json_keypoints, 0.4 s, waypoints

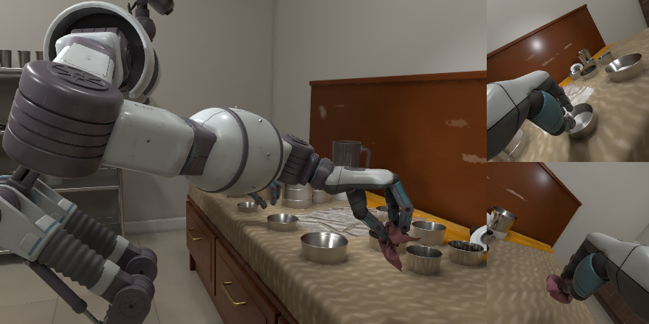R 689 -472 756, 47 -18 -86, 81 -31 51, 0, tips 19 39 152, 29 57 153, 6 58 153. L 566 161 652, 41 -12 -90, -86 26 -43, 14, tips 22 -41 154, 29 -75 155, 5 -75 155. Base. Camera 278 -1213 1012, 14 98 -16, 99 -14 1
{"right": {"points": [632.8, -450.4, 859.3, 681.3, -469.3, 750.7, 697.4, -475.5, 760.9], "thumb": [18.9, 39.4, 152.2], "index": [29.4, 57.3, 153.1], "middle": [6.1, 58.3, 153.1]}, "left": {"points": [516.5, 176.0, 760.0, 551.5, 165.5, 644.4, 580.7, 156.7, 659.0], "thumb": [21.7, -40.8, 153.6], "index": [29.4, -74.7, 154.8], "middle": [5.4, -75.1, 154.9]}, "base": [0.0, 0.0, 0.000]}

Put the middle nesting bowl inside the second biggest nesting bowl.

{"right": {"points": [632.6, -450.3, 859.3, 681.2, -469.2, 750.8, 697.3, -475.4, 760.9], "thumb": [24.5, 64.6, 143.5], "index": [28.5, 42.3, 146.2], "middle": [6.8, 51.6, 149.4]}, "left": {"points": [517.9, 175.1, 706.1, 550.1, 165.5, 589.7, 579.4, 156.8, 603.3], "index": [29.4, -74.5, 154.9]}}
